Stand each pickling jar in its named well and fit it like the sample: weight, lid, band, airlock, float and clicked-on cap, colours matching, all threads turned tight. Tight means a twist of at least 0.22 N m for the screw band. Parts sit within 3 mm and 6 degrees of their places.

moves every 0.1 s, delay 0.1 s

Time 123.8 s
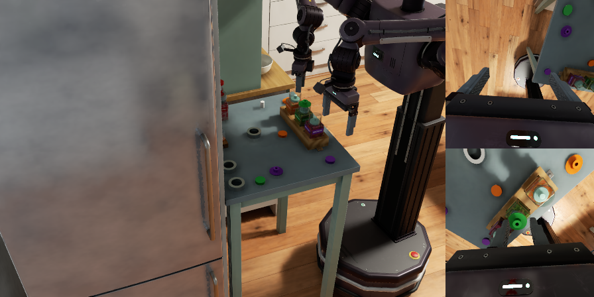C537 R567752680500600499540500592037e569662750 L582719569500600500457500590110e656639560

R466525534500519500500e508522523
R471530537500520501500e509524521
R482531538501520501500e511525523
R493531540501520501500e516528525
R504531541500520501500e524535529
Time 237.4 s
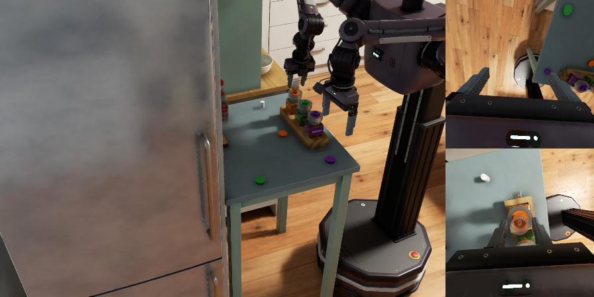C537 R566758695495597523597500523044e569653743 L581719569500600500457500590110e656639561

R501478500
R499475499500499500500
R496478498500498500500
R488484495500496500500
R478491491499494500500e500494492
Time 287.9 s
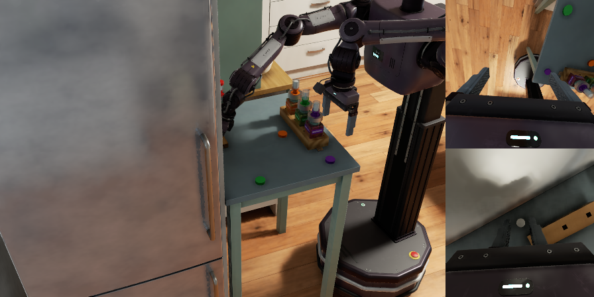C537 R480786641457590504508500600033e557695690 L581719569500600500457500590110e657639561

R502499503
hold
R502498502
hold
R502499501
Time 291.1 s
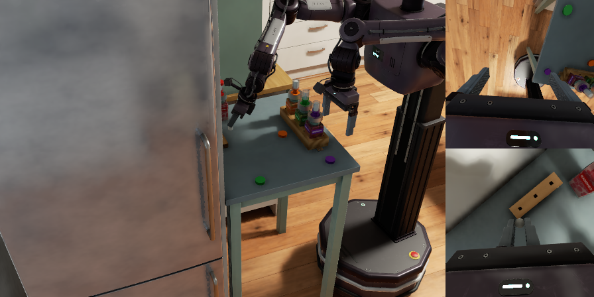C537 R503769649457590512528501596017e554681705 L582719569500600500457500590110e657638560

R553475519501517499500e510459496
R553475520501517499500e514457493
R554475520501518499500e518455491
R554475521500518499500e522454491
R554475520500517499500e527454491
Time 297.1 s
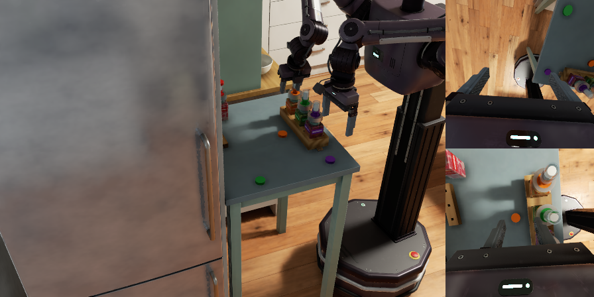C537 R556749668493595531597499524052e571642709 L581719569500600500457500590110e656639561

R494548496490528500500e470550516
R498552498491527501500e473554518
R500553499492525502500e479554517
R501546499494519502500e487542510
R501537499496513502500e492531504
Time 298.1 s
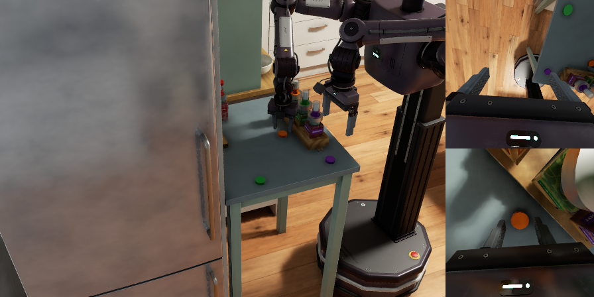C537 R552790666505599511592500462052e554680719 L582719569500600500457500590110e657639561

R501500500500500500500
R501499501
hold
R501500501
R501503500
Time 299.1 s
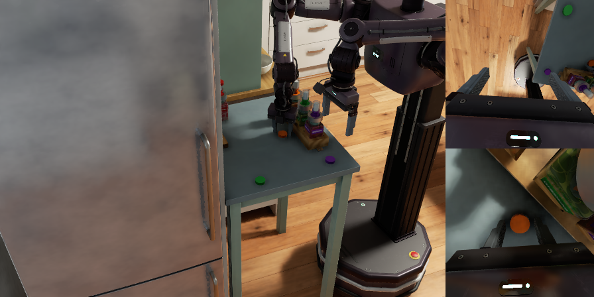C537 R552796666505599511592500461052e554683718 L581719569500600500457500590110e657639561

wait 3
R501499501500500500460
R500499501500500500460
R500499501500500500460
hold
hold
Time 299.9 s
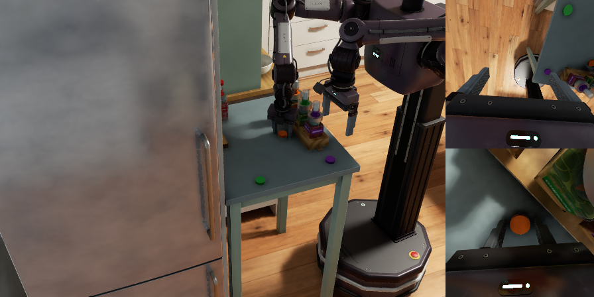C537 R552797666505599511592500461052e553684717 L581719569500600500457500590110e657639560

R501499500500500500460
hold
hold
R501494501
R501484501501499500500
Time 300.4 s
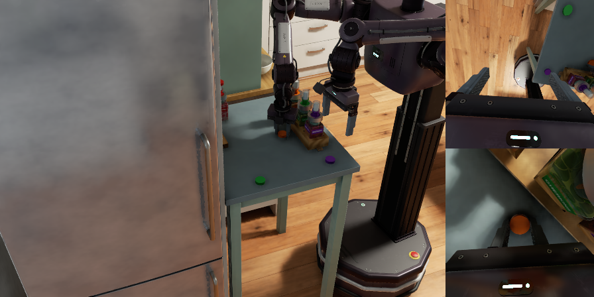C537 R552796666505599512592500461036e553683717 L581719569500600500457500590110e657639560

R501470502503498499500
R502458503505497498500e503477497
R503449504507496497500e505471494
R505445508510494497500e509461487
R507445514511493497500e515451484
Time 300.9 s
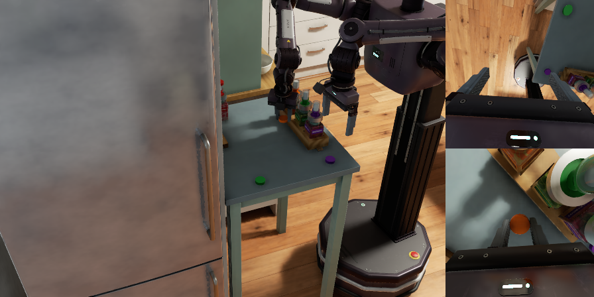C537 R552776667507598520594500467036e555673718 L581719569500600500457500590110e657639561

R511449521511493496500e520449485
R515456529511494497500e522455493
R518464537510494497500e522461501
R521472544509495498500e520469511
R523478547507496498500e521473518
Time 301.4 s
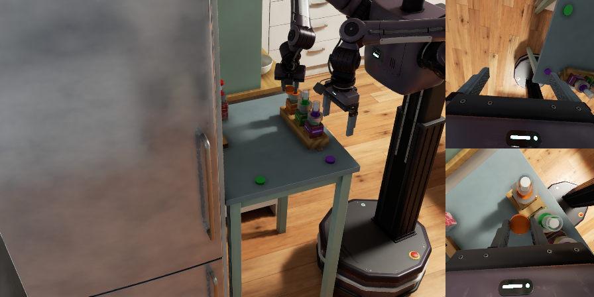C537 R560752681508592539598500479036e566648715 L582719569500600500457500590110e657639561

R519486539505498499500e517481517
R510494521
R503500507
R501501501
R501501500
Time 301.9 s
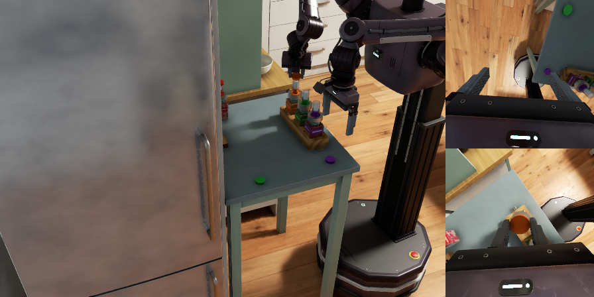C537 R566747695508589545598500481036e573640723 L581719569500600500457500590110e656639561

hold
hold
hold
hold
hold
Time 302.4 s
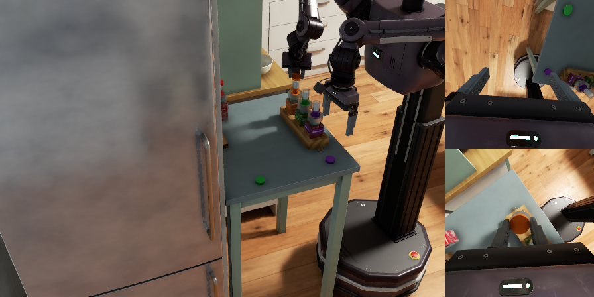C537 R566747695508589545598500481036e572640723 L582719569500600500457500590110e657639561

hold
hold
R501504500
R501508500
R501507501
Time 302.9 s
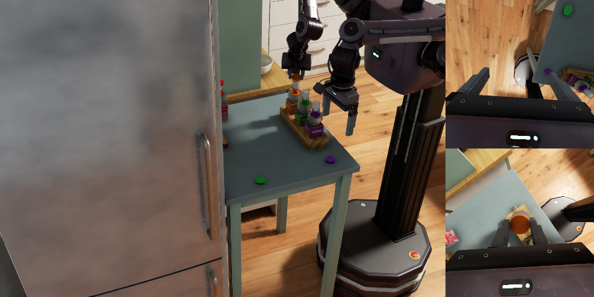C537 R566749695508589545598500481036e572641722 L582719569500600500457500590110e656639561

R501504502
R502502504
R503501506499500500500
R502500505493500501500
R501501503488500502500
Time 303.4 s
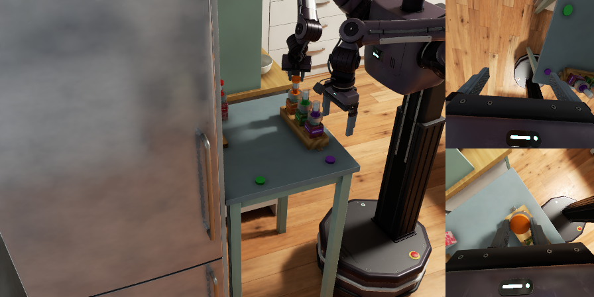C537 R566751696508590543598500481036e571642723 L581719569500600500457500590110e657639561

R501502503486500503500
R501502503485500503500
R502502501485499503500e507524550
R502502501486500502500e506532547
R501502499492500501500e501524527
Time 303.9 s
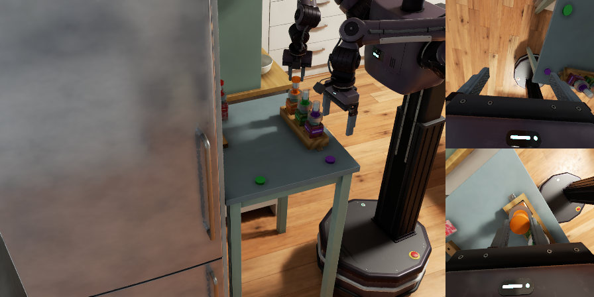C537 R566752696503599516598500482036e576648748 L582719569500600500457500590110e657639561

R500503498
R501502497500500500500
hold
hold
hold
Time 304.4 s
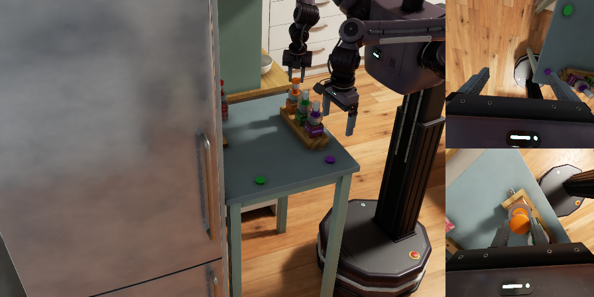C537 R566753696502599512598500481036e576655755 L581719569500600500457500590110e656639561

R501503501
R501507501
R501510501
R501512501
R500513501
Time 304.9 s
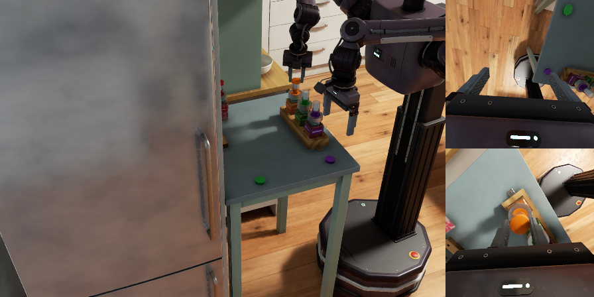C537 R566753696502599512598501481036e576655755 L582719569500600500457500590110e656639561

R500514501
hold
hold
R501507502
R501503502
R501498502
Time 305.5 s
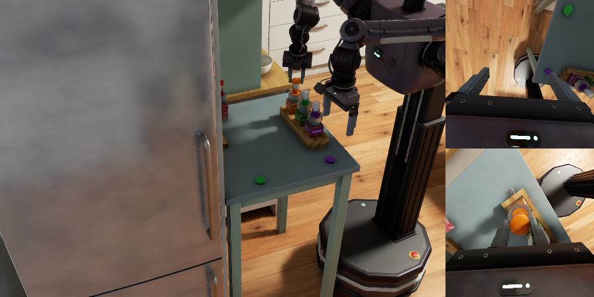C537 R566754696502599512598500481036e575655754 L582719569500600500457500590110e656639561

R501494501
R501491501
R502490500
R503493500
hold
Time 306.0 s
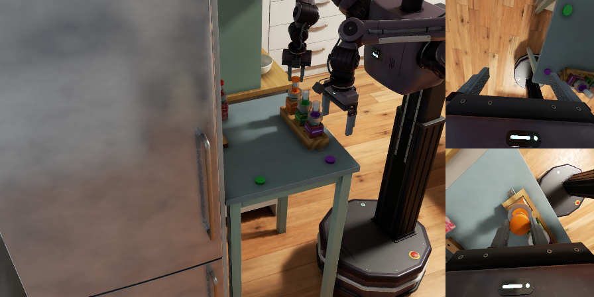C537 R566752696503599511598500481036e576655756 L581719569500600500457500590110e657639561

hold
R500497500
R501497500
hold
hold
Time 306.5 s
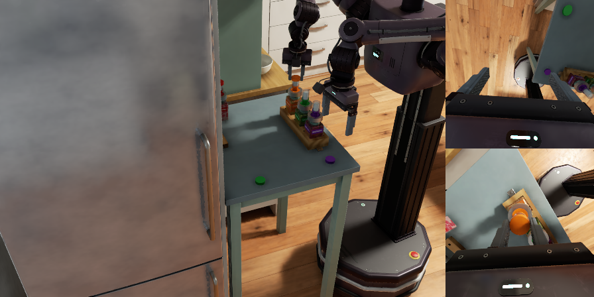C537 R566751696502599512598500481036e577655756 L581719569500600500457500590110e656639561

hold
R501502500
R501506500
R501505500
R501502500
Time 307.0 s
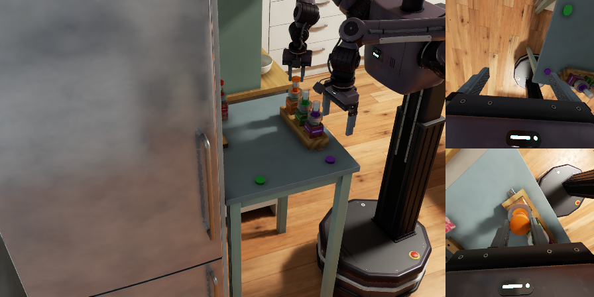C537 R566752696502599512598500481036e576656755 L581719569500600500457500590110e656639561

R502500500
R502500500
hold
hold
hold
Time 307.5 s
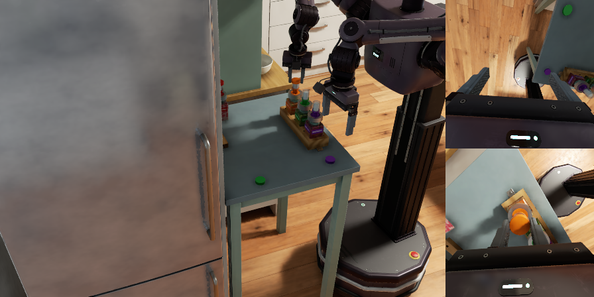C537 R566754696502599512598500481036e575656755 L581719569500600500457500590110e656639561

hold
hold
hold
R502499499
hold
hold
hold
R501500500500500500516
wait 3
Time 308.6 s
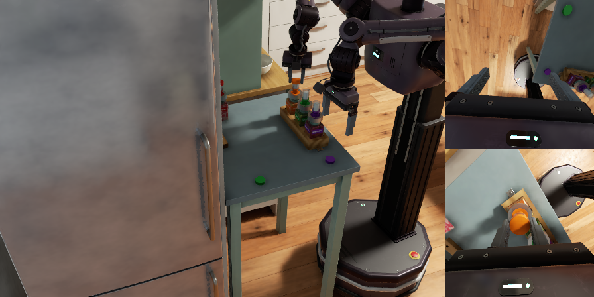C537 R566754696502599512598500481036e575656754 L581719569500600500457500590110e656639561

hold
hold
hold
hold
R502491500
R502484499
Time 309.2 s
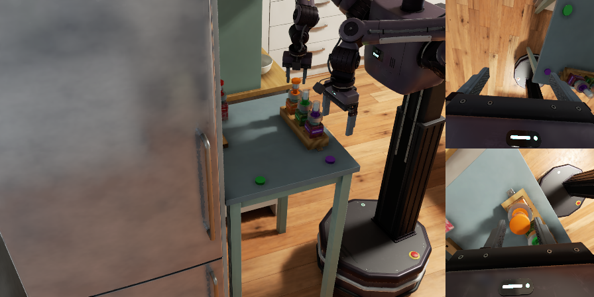C537 R566754696502599512598500481052e575656755 L581719569500600500457500590110e656639561

R502486498
R504490493500498500500
R509491478499496500500e495484478
R515492462499494500500e490479463
R519495451499491500500e487480450
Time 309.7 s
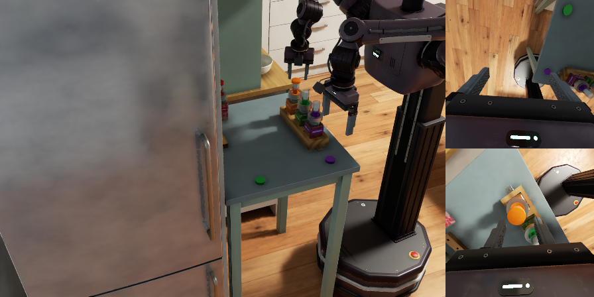C537 R568748691502599511599500484052e576652752 L581719569500600500457500590110e656639561

R522498444498489500500e487484444
R522499442498486500500e489488442
R522499442497485500500e493492442
R522500442497484500500e497495443
R522500443497483500500e501497444
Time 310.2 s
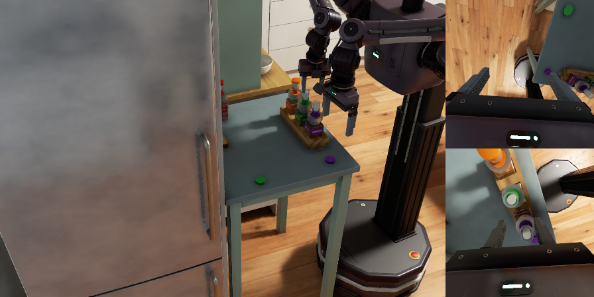C537 R578746661499600509600500507052e570643722 L581719569500600500457500590110e656639561

R522503444497483499500e503501446
R520508447497483499500e505505449
R517517454497485499500e505510453
R514526462497486499500e504516458
R510536472497487499500e501521464
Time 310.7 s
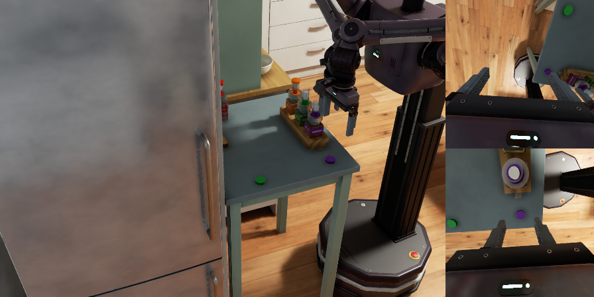C537 R589751632499600505593500537052e572644693 L582719569500600500457500590110e656639561

R507545482497488500500e498526468
R503552491497489500500e495530473
R501555497498490499500e495533477
R500549500498492499500e496531482
R499540502499495500500e497526486
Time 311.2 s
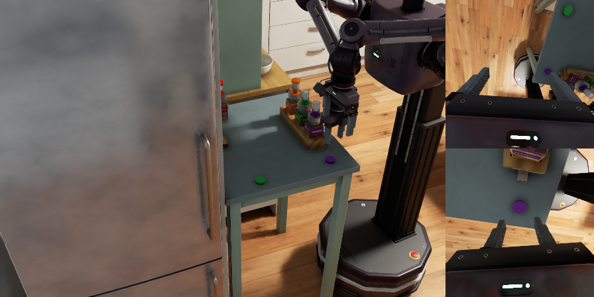C537 R593776622500600501582499557052e572658675 L582719569500600500457500590110e656639561

R499529502
R500520502e495520496
R500512502e493517501
R500506502499500500500e494513502
hold
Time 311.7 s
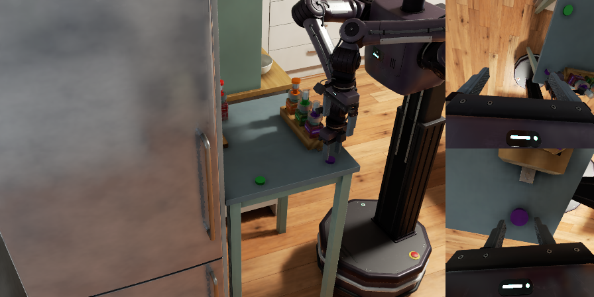C537 R593791622500600500580500560052e570670671 L582719569500600500457500590110e657639561

hold
hold
hold
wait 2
R500499503
hold
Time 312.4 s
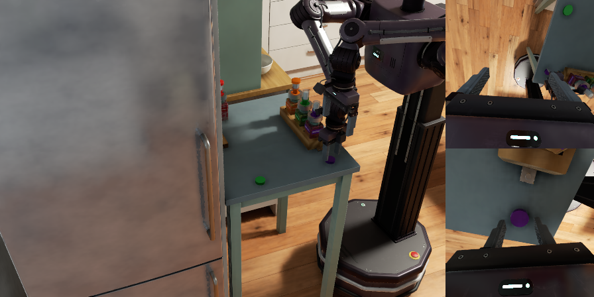C537 R593792622500600500580500560052e569671672 L582719569500600500457500590110e657639561

hold
hold
R500504501
R500508501
R500509501
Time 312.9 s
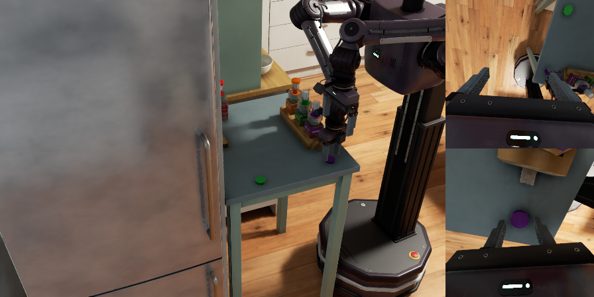C537 R593793622500600500580500560052e569671672 L582719569500600500457500590110e656639561

R500509501
R501507501
R501504501
hold
hold
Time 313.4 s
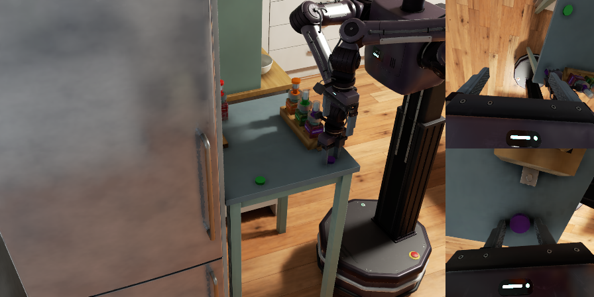C537 R593797622500600500580500560052e569675671 L582719569500600500457500590110e656639561

hold
R501499501500500500460
R501499501500500500460
R501499501500500500460
hold
R500500502500500500460
R500500502500500500490
R500494502500499501490
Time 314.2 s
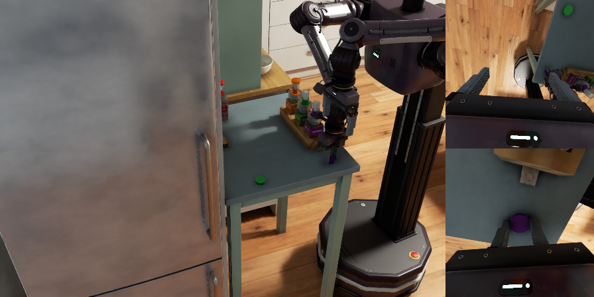C537 R593797622500600500580500560036e569675670 L582719569500600500457500590110e657639561

R500484502501498501490
R500472503502496502500
R499461505503492503500e508470504
R498454509505488504500e512462506
R496450514506484506500e515460508
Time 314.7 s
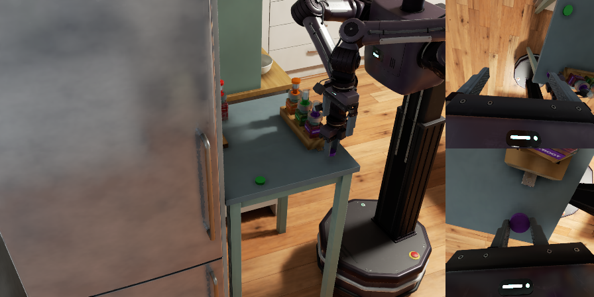C537 R592785623497600503575501566036e570666672 L581719569500600500457500590110e656639561

R494450520507482508500e516459512
R491452526507481509500e517460516
R489456531506481509500e516462522
R488459535505481509500e515464529
R488463539504484508500e512469534
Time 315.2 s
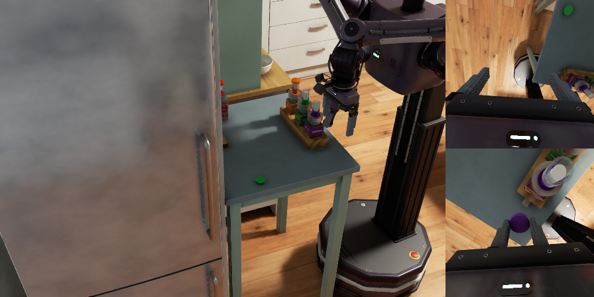C537 R588759634480598510549501587036e579643681 L582719569500600500457500590110e656639561

R488468540503487507500e509474539
R490478534502491505500
R494491522
R497499512501499500500
R499503505
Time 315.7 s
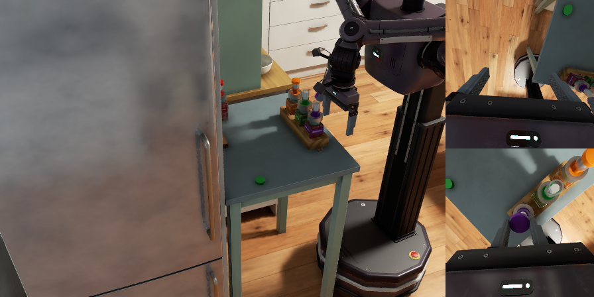C537 R583745652468594509529501596036e583631699 L582719569500600500457500590110e656639561

R500503502
R501503502
R501503503
R501503502
hold
